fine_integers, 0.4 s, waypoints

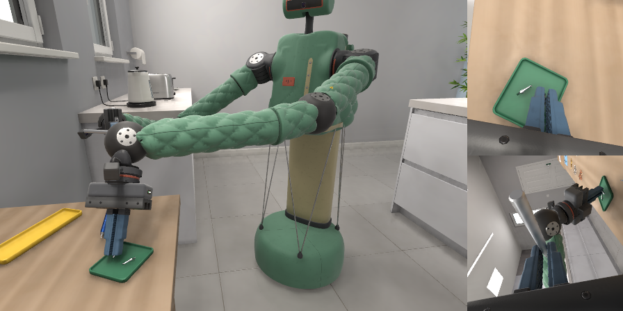R 986 -150 190, 47 88 7, 8 3 -100, 8. L 1151 75 29, 46 29 -84, 53 -84 0, 4. Camera 1354 504 348, -77 -56 -31, -59 81 -1
98576,-14956,19016,-14839,3233,-4348,842,115079,7462,2853,-27587,-7998,-8116,447

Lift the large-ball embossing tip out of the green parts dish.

98520,-14914,19080,-14836,3231,-4356,0,112311,5663,5711,-28950,-5001,-8130,6
